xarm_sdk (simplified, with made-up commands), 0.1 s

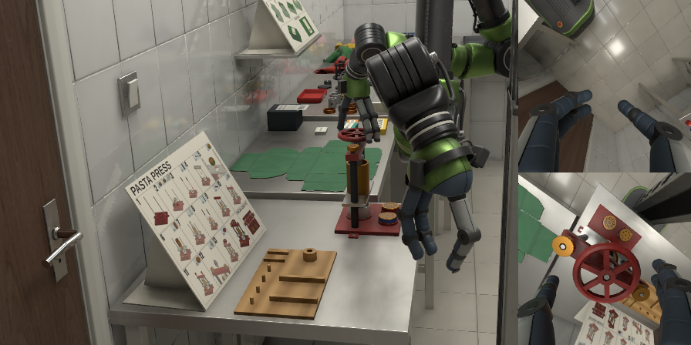R 287 -201 1023, 0 1 -100, -65 76 1, 126, tips 0 -75 146, 12 74 147, -12 74 147. L 60 677 1109, 0 0 -100, -70 72 0, 36, tips 0 27 145, 12 -26 146, -12 -26 147. Base. Camera 37 1556 1522, 26 -91 -32, -96 -26 -7
right.set_servo_cartesian([287.1, -201.2, 1022.6, 179.5, 0.4, -139.7])
right.set_gripper_position(850)
right.move_thumb(0.0, -75.0, 145.6)
right.move_index(11.5, 74.3, 146.7)
right.move_middle(-11.5, 74.2, 146.5)
left.set_servo_cartesian([60.4, 676.8, 1109.4, -179.9, 0.1, -135.7])
left.set_gripper_position(244)
left.move_thumb(0.0, 27.5, 145.2)
left.move_index(11.5, -25.6, 146.4)
left.move_middle(-11.5, -26.0, 146.7)
base.move(0.0, 0.0, 0.0)

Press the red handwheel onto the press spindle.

right.set_servo_cartesian([287.3, -201.3, 1035.5, 179.5, 0.4, -139.7])
right.move_thumb(0.0, -74.5, 145.6)
right.move_index(11.5, 74.4, 146.7)
right.move_middle(-11.5, 74.1, 146.6)
left.set_servo_cartesian([60.5, 676.8, 1109.5, -179.9, 0.1, -135.7])
left.set_gripper_position(246)
left.move_thumb(0.0, 26.9, 145.2)
left.move_index(11.5, -25.9, 146.5)
left.move_middle(-11.5, -26.3, 146.8)
base.move(0.0, 0.2, 0.0)
